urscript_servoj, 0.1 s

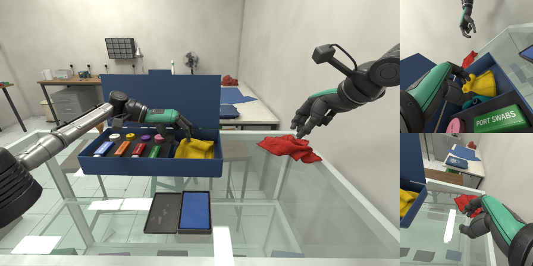R joints 122 68 -101 105 -96 65 -118, 551 -260 155, 9 34 -94, 96 -27 0, 27, tips 15 26 124, 24 68 125, 6 68 125, -10 40 66, -22 39 60. L joints 88 21 -72 37 137 -74 -81, 643 57 72, 7 -47 -88, -3 88 -48, 26, tips 15 -26 124, 24 -67 125, 7 -67 125, -10 -40 66, -21 -39 59. Torso joints 288. Base. Head 0 23. Camera 129 0 366, 89 0 -46, 0 -100 0
servoj([2.1341, 1.1894, -1.7668, 1.8314, -1.6805, 1.1320, -2.0582]) # right
rq_move(183) # right
set_thumb([0.015, 0.026, 0.124]) # right
set_index([0.024, 0.068, 0.125]) # right
set_middle([0.006, 0.068, 0.125]) # right
set_ring([-0.010, 0.040, 0.066]) # right
set_little([-0.022, 0.039, 0.060]) # right
servoj([1.5339, 0.3600, -1.2619, 0.6431, 2.3935, -1.2918, -1.4155]) # left
rq_move(186) # left
set_thumb([0.015, -0.026, 0.124]) # left
set_index([0.024, -0.067, 0.125]) # left
set_middle([0.007, -0.067, 0.125]) # left
set_ring([-0.010, -0.040, 0.066]) # left
set_little([-0.021, -0.039, 0.059]) # left
set_torso([0.288])
set_base([0.000, 0.000, 0.0000])
set_head([-0.0016, 0.4017])

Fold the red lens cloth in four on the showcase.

set_thumb([0.015, 0.025, 0.124]) # right
set_little([-0.021, 0.039, 0.059]) # right
servoj([1.5541, 0.3770, -1.2560, 0.6582, 2.3853, -1.3030, -1.3887]) # left
set_index([0.024, -0.068, 0.125]) # left
